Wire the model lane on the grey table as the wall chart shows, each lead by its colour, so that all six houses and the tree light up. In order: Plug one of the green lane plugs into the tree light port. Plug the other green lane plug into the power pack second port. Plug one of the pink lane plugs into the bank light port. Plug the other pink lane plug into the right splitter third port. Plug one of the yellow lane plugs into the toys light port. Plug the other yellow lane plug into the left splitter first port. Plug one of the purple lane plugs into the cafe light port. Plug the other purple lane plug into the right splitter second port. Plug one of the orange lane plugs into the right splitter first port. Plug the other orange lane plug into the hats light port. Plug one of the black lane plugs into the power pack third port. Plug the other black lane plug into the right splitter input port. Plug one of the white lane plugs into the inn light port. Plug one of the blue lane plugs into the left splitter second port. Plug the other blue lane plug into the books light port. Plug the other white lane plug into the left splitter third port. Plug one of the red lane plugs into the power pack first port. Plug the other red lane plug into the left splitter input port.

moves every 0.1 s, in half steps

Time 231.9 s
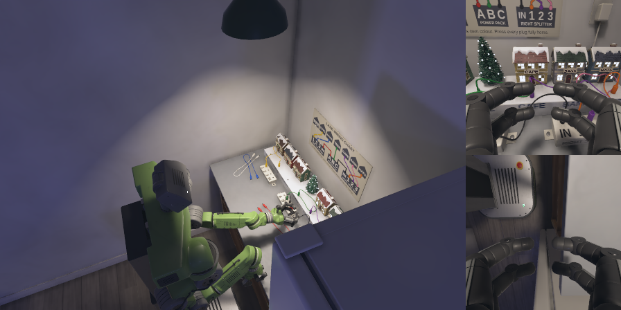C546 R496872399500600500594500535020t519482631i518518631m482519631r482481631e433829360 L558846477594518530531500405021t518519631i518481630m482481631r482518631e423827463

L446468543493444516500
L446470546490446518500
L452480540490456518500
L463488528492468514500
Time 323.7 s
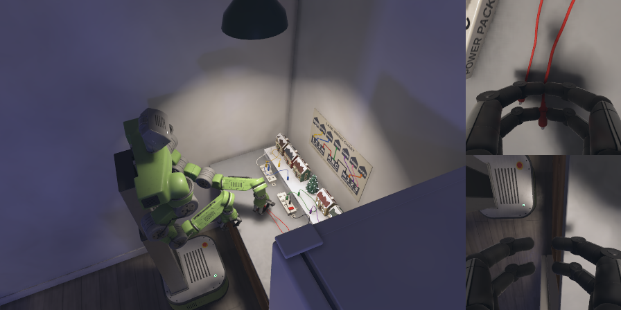C546 R467872475500600500593500536020t519482631i518518631m482519631r482481631e403827436 L516872504510599507440512421000t518507631i518495631m482489629r482511629e437819523

L526394533495444496500
L537410548494428490500
L542434556493422483500
L544448563491422473500
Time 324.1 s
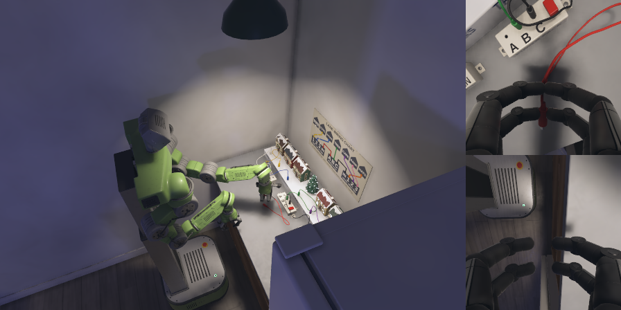C546 R467872475500600500593500536020t519482631i518518631m482519631r482481631e403827436 L524853513514599508485510402000t518507631i518495631m482489629r482511629e443812525

L541456562496424461500
L533464557502430452500
L527472549511436447500
L523480540521444441500
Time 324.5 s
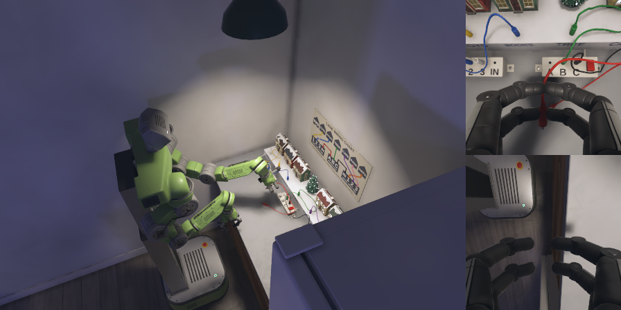C546 R467872475500600500593500536020t519482631i518518631m482519631r482481631e403827436 L533845526538590522539506408000t518507631i518495631m482489629r482511629e439819527

L524488532532452435500
L528496523537474432500t500480483
L534504515540500430500
L534514506535526438500
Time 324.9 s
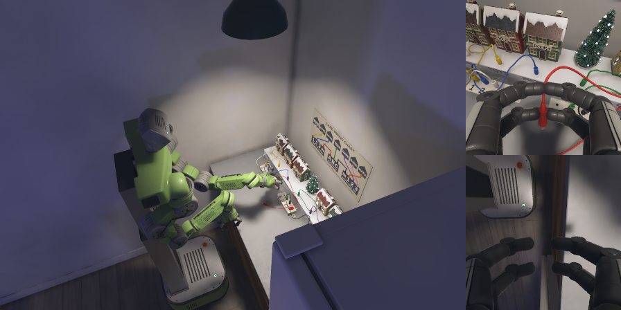C546 R467872475500600500593500536020t519482631i518518631m482519631r482481631e403827436 L540843532567555550559501420000t518507631i518495631m482489629r482511629e429832525

L531518498528548449500
L527520495520558458500
L521522492511556468500
L514520492506548475500i500528475
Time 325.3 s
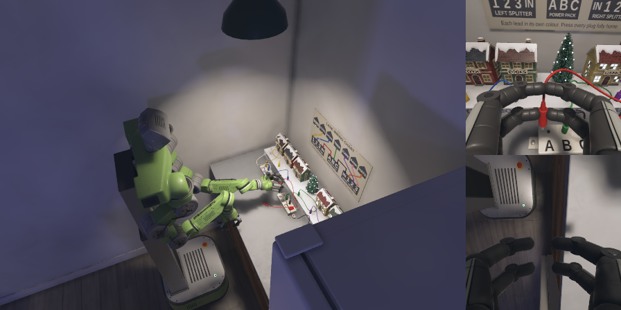C546 R467872476500600500593500536020t519482631i518518631m482519631r482481631e403827436 L548846531593525527528500404000t518507632i518495631m482489629r482511629e415843532

L510516494505540481500
L507514496503532485500i500528475
L505512497502524487500
L505510497501520490500t500479482
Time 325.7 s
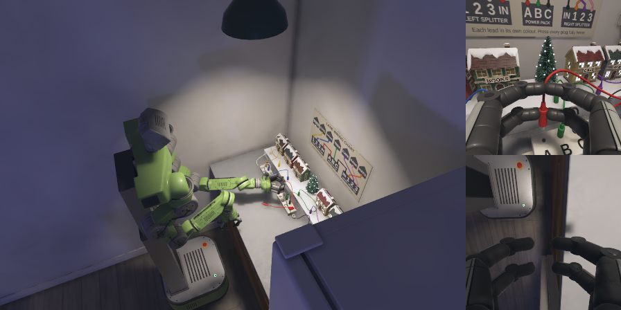C546 R467872475500600500593500536020t519482631i518518631m482519631r482481631e403827436 L550849529599514505505500400000t518507632i518495631m482489629r482511629e412845536

L503510498500518493500
L504510500500516493500
L503510498501516495500
L503510498500518496500
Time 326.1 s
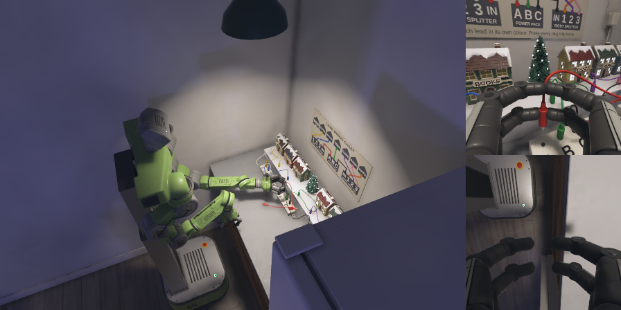C546 R467872476500600500593500536020t519482631i518518631m482519631r482481631e403826436 L552852529599509495495500400000t518507632i518495631m482489629r482511629e413838537

Re501508502 L501508497499520494500e531396510
L496518493498524497500e525454511
L499522494499520498500m500527479r500472479e519488509
L504516500498514497500e521500508
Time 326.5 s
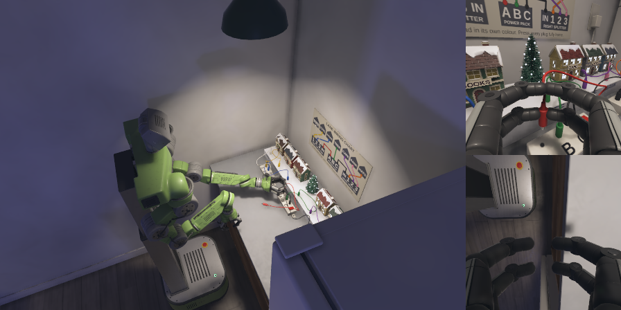C546 R467871476501600500593499536020t519482631i518518631m482519631r482481631e403827436 L553854528598505482482500402000t518506632i518497630m482489629r482511629e418825539

L503524498498512497500
L502520499501508497500
L499514498499504498500
L497508499500502500500
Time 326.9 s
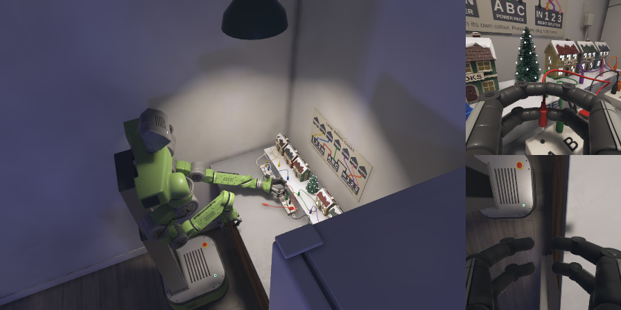C546 R467872475500600500593500536020t519482631i518518631m482519631r482481631e403827436 L553858528597503476476500403000t518506632i518496629m482489629r482511629e421827540

Li500527477
hold
hold
hold
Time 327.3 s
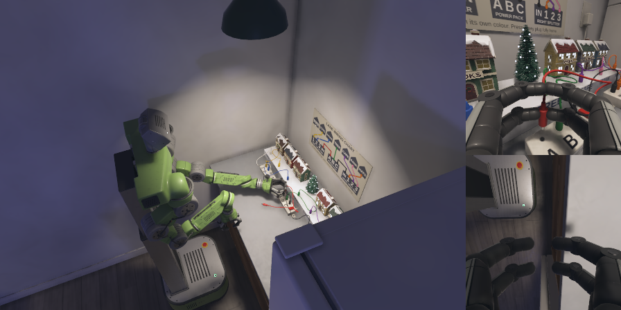C546 R467872475500600500593500536020t519482631i518518631m482519631r482481631e403827436 L553859528597503476475500403000t518506632i518496629m482489629r482511629e421827541

hold
L499496498
hold
hold
